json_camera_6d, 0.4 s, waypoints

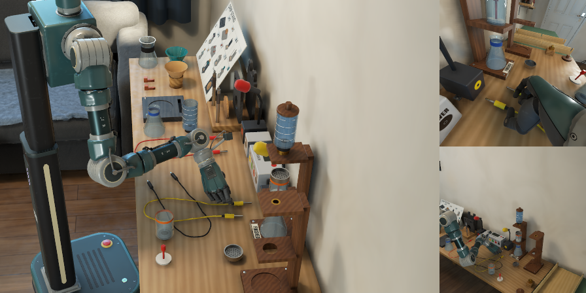R 35 172 2097, 43 71 56, 14 56 -81, 13, tips 17 27 106, 18 67 108, 6 44 74, -10 41 65, -21 40 59. Base. Camera 2175, 4 -80 -59
{"arm": {"position": [0.035, 0.172, 2.097], "rotation": [0.892, -0.428, -0.144, 0.138, 0.564, -0.814], "gripper": 0.013, "thumb": [0.017, 0.027, 0.106], "index": [0.018, 0.067, 0.108], "middle": [0.006, 0.044, 0.074], "ring": [-0.010, 0.041, 0.065], "little": [-0.021, 0.040, 0.059]}, "base": [0.000, 0.000, 0.000]}

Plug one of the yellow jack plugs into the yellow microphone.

{"arm": {"position": [0.062, 0.200, 2.123], "rotation": [0.900, -0.375, -0.221, 0.034, 0.566, -0.823], "gripper": 0.013, "thumb": [0.018, 0.027, 0.106], "index": [0.017, 0.067, 0.108], "middle": [0.006, 0.044, 0.073], "ring": [-0.010, 0.041, 0.065], "little": [-0.022, 0.039, 0.060]}, "base": [0.000, 0.000, 0.000]}
